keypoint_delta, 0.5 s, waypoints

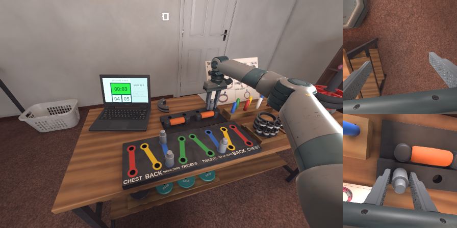R 249 450 695, 0 100 0, -95 0 -31, 43. L -641 276 95, 0 100 0, -96 0 -27, 128. Base. Head -15 36. Camera 500, 0 59 81, 100 0 0

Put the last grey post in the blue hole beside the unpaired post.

R500491500459500486540500513 L500500500500500500500500500 B500500500
